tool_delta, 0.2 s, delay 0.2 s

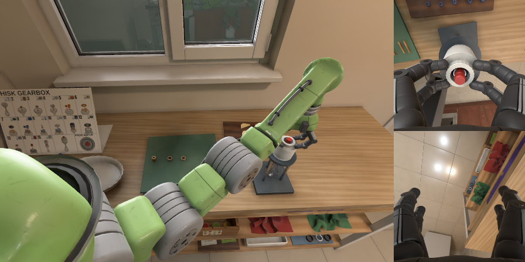R 581 529 108, 0 100 0, -38 0 93, 126, tips 18 -74 147, 18 74 147, -18 74 147, -18 -74 147. L 303 488 413, 0 100 0, 99 0 -14, 35, tips 19 27 130, 18 -24 130, -18 -23 130, -18 25 130. Base. Head 28 46. Camera 714, 0 72 70, 100 0 0

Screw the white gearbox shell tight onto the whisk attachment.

R500500500 L500499501500500485502t500501500i500499500m500499500r500501500 B500500500
